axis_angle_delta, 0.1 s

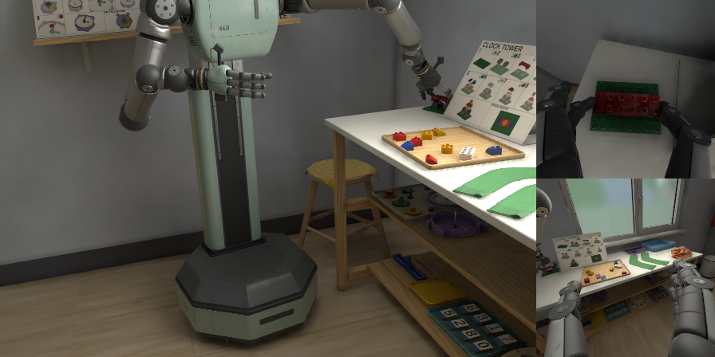R 490 -95 1020, 54 84 -7, 84 -54 -2, 126, tips 0 -75 145, 23 74 147, 0 74 147, -23 74 147. L 232 774 814, -3 66 -75, 100 -1 -5, 88, tips 0 56 145, 23 -81 144, 0 -50 147, -23 -81 144. Base. Camera 1791 -694 1253, -86 39 -34, 44 90 -7

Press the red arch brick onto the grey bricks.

right position: 0.0 0.0 0.0; rotation: 0.68 -0.74 -0.02 0.1
left position: 0.0 0.0 0.4; gripper: 7.4; thumb: 0.0 -4.1 -0.6; index: 0.0 0.2 0.1; middle: 0.0 5.7 -1.8; ring: 0.0 0.0 -0.1
base: 0.0 0.0 0.0
